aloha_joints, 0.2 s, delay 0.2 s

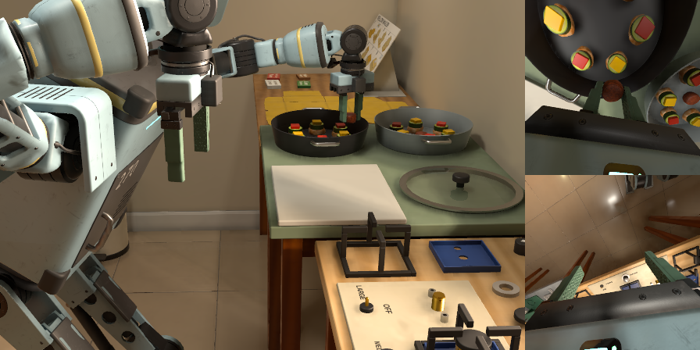R joints 28 118 33 116 -50 102 -140, 339 -366 311, 0 0 -100, 0 100 0, 110. L joints 110 72 -69 73 84 -101 -55, 498 592 100, 0 -1 -100, 82 58 -1, 34. Torso joints 382. Base. Camera 606 -1213 629, -18 91 -36, 98 19 0
[1.911, 1.261, -1.202, 1.272, 1.464, -1.764, -0.963, 0.31, 0.490, 2.066, 0.577, 2.032, -0.865, 1.781, -2.450, 1.00, 0.382, 0.000, 0.000, 0.000]

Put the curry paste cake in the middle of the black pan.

[1.865, 1.412, -1.186, 1.386, 1.507, -1.744, -1.301, 0.30, 0.491, 2.066, 0.577, 2.032, -0.865, 1.781, -2.450, 1.00, 0.382, 0.000, 0.000, 0.000]
